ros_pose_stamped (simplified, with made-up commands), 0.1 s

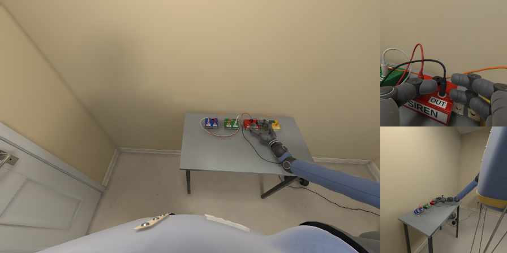R 834 -437 55, 94 31 -13, 32 -95 5, 21, tips 0 -22 159, 15 21 160, -15 21 160. Base. Camera 129 -5 906, 60 4 -80, 6 -100 -1
pose: {position: {x: 0.8343, y: -0.4374, z: 0.0548}, orientation: {x: -0.739, y: -0.139, z: -0.653, w: 0.088}}
gripper: {position: 0.0212}
thumb: {thumb_x: 0.0000, thumb_y: -0.0223, thumb_z: 0.1589}
index: {index_x: 0.0152, index_y: 0.0213, index_z: 0.1603}
middle: {middle_x: -0.0152, middle_y: 0.0214, middle_z: 0.1604}
base: {forward: 0.0000, left: 0.0000, turn_left: 0.000}

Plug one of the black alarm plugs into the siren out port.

pose: {position: {x: 0.8198, y: -0.4423, z: 0.0604}, orientation: {x: -0.742, y: -0.143, z: -0.649, w: 0.090}}
gripper: {position: 0.0204}
thumb: {thumb_x: 0.0000, thumb_y: -0.0228, thumb_z: 0.1589}
index: {index_x: 0.0152, index_y: 0.0212, index_z: 0.1604}
middle: {middle_x: -0.0152, middle_y: 0.0207, middle_z: 0.1601}
